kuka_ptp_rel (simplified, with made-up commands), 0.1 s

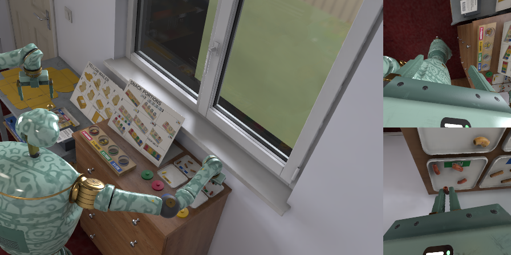R joints 70 75 -49 64 -129 88 155, 523 -664 1008, 40 -12 -91, 28 96 0, 11. L joints 160 36 -102 96 -92 140 -133, 339 175 1331, 0 0 -100, 61 -79 0, 110. Torso joints 312. Base. Camera -742 -743 2404, 74 15 -65, 32 -93 16

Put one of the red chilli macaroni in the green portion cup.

R: PTP_REL {A1 -0.27, A2 1.94, A3 0.28, A4 6.80, A5 -0.69, A6 1.92, A7 4.45}
R: GRIP(8.7)
L: PTP_REL {A1 -0.02, A2 -0.05, A3 0.01, A4 -0.04, A5 0.00, A6 -0.01, A7 0.01}
